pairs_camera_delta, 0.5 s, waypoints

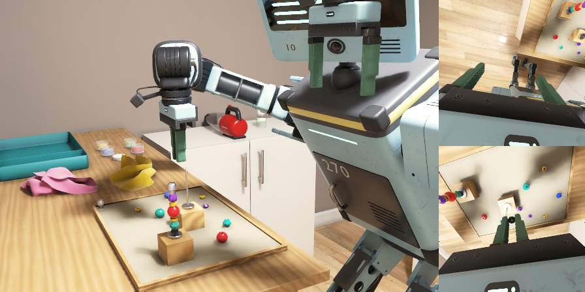R -92 21 996, 3 97 26, -43 -22 88, 14. L 192 -99 695, 3 97 25, -43 -21 88, 110. Base. Camera 445, -3 -97 -25

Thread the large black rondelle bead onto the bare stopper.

R: position x=+14 y=+0 z=-13 rotation rx=-0.6 ry=-0.4 rz=-0.2 grip=-6 | L: position x=+0 y=+0 z=+0 | base forward=+0 left=+0 turn_left=+0.0
